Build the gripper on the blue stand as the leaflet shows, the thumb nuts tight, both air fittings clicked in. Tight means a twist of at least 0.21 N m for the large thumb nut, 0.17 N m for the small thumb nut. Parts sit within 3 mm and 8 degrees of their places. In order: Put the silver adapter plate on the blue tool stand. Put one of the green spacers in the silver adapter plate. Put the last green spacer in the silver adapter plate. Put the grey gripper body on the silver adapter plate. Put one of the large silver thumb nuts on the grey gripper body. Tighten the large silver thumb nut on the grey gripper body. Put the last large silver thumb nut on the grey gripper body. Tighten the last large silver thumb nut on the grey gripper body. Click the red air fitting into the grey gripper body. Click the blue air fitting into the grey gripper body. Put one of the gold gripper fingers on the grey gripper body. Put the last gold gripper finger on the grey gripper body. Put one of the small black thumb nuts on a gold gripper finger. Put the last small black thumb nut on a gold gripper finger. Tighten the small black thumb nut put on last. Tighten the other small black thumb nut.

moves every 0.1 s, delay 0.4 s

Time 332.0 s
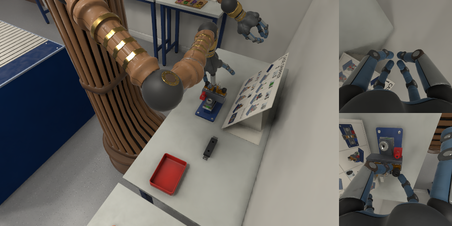C551 R546672439515599505471500596028t500476679i640500663m500524678r359500662e491590343 L631653514579561491533470590019t500519679i520500679m500481679r481500679e539588615

R498499500500501500500m500496500
Rt500505500m500495500
R498499500500501500500t500501499m500498499
R498499499500502500500t500504497i497500503m500493496r497500498
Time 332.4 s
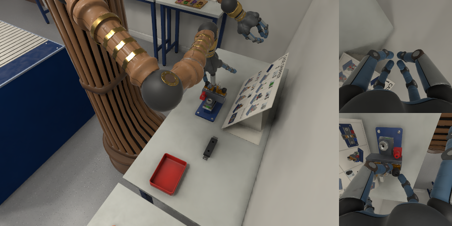C551 R546672440515599505472499596024t500478679i646500657m500522679r356500660e491591343 L631653514579561491533470590019t500519679i520500679m500481679r481500679e539588615

R499500499500506500500t500508495i493500506m500488493r501500501
R499500500500522500500t500509495i493500506m500486492r506500505
R499499501500538500500i492500506r509500507e503520513
R499499501499546500500i492500506r509500507
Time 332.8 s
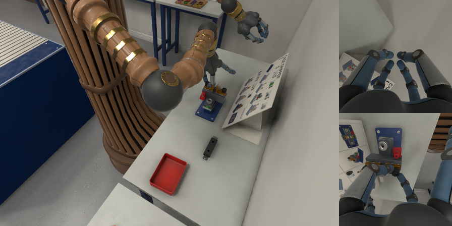C551 R546672440515599504474500597020t500480678i646500658m500520679r358500662e491591343 L631653514579561491533470590019t500519679i520500679m500481679r481500679e539588615

R499499501499549500500i492500506r507500505
R499499501499551500500i492500505m498487493r505500504
R499499501499553499500i492500505e502529524
R500499501499553499500i492500505
